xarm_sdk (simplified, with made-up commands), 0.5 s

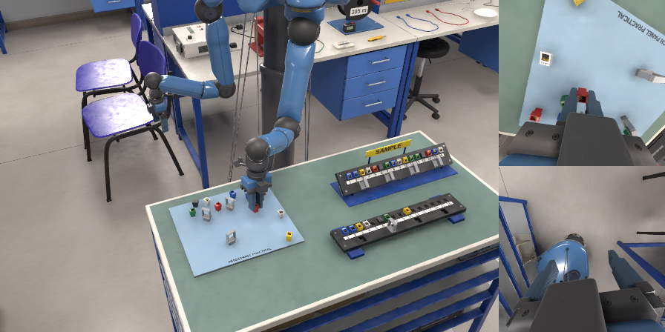R 271 -400 -7, 0 0 -100, -42 -91 0, 94. L 556 310 66, 11 2 -99, 92 -38 9, 20. Base. Camera 1506 953 1148, -64 -45 -62, -56 83 -3
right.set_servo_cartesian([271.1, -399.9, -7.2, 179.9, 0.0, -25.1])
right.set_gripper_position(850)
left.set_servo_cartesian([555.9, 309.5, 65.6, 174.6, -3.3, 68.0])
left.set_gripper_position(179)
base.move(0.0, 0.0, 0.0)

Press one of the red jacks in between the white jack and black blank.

right.set_servo_cartesian([271.0, -399.7, -7.1, 179.8, 0.0, -25.1])
left.set_servo_cartesian([491.2, 410.1, 83.8, 169.9, -4.2, 91.2])
left.set_gripper_position(0)
base.move(-0.1, 0.1, 0.0)
